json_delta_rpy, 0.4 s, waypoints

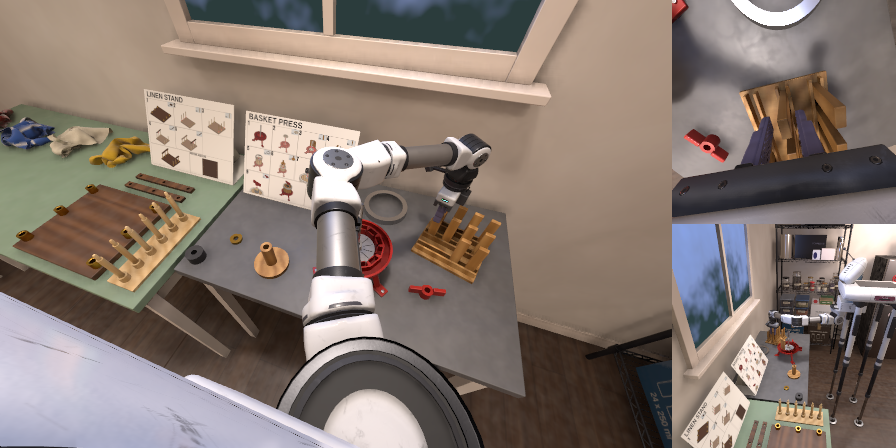R 827 -106 123, 0 0 -100, 95 -30 0, 30. Base. Camera 242 25 693, 60 21 -77, 33 -94 0

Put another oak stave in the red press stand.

{"arm": {"position": {"x": -0.5, "y": -0.2, "z": 0.1}, "grip": 0.02}}
